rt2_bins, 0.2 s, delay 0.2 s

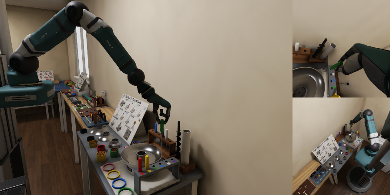R 641 -259 278, 1 0 -100, 90 -43 1, 3, tips 15 35 124, 16 60 125, 7 45 62. Base. Camera 325 -962 564, 31 92 -22, 95 -32 0

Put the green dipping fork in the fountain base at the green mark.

0 110 108 119 128 126 117 253 128 128 128 128 128 128 128 128 128 128 128 128
